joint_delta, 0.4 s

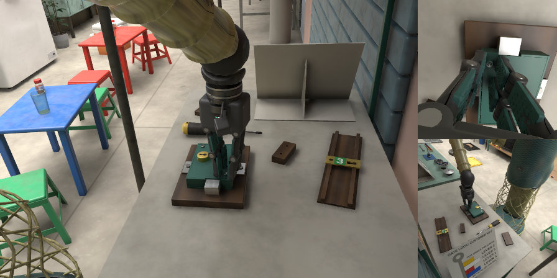R joints 116 32 47 108 -74 -59 1, 699 -118 862, -2 -1 -100, -88 47 1, 16. Torso joints 612. Camera 638 -699 1276, 4 85 -52, 99 -10 -8

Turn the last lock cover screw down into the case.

R491507514504489489299484
